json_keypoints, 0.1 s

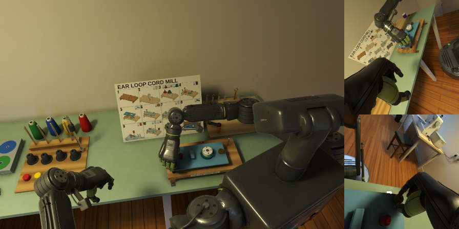R 387 136 858, -1 0 -100, -70 71 0, 10, tips 15 28 124, 15 62 125, 7 43 73, -10 40 65, -21 39 59. L 332 432 996, -1 -1 -100, -40 92 0, 25, tips 15 -19 125, 15 -74 125, 7 -44 74, -10 -41 66, -21 -39 60. Base. Camera -144 405 1770, 63 -32 -71, -48 -88 -3
{"right": {"points": [388.0, 136.4, 978.3, 397.7, 125.4, 858.2, 376.7, 146.6, 858.3], "thumb": [15.3, 27.9, 124.1], "index": [15.4, 62.0, 125.0], "middle": [6.5, 43.4, 73.2], "ring": [-9.5, 40.2, 65.3], "little": [-21.0, 39.2, 58.6]}, "left": {"points": [332.8, 433.3, 1115.7, 322.6, 453.1, 995.7, 340.7, 411.7, 995.8], "thumb": [15.1, -18.9, 124.5], "index": [15.2, -74.1, 125.2], "middle": [6.6, -44.0, 74.2], "ring": [-10.0, -40.5, 65.9], "little": [-21.1, -39.2, 59.8]}, "base": [0.0, 0.0, 0.000]}

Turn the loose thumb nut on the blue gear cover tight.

{"right": {"points": [388.5, 135.3, 978.1, 392.2, 126.3, 858.1, 382.8, 143.9, 858.1], "thumb": [15.3, 37.9, 122.1], "index": [16.4, 54.0, 123.0], "middle": [6.5, 43.5, 70.2], "ring": [-9.5, 40.2, 62.3], "little": [-21.0, 39.2, 56.2]}, "left": {"points": [332.8, 432.9, 1115.9, 322.7, 452.6, 995.8, 340.6, 411.7, 995.9], "thumb": [15.4, -19.3, 124.2], "index": [15.2, -74.1, 125.1], "middle": [6.6, -44.0, 74.3], "ring": [-10.1, -40.4, 65.1], "little": [-21.6, -39.1, 59.4]}, "base": [0.0, -0.1, 0.000]}
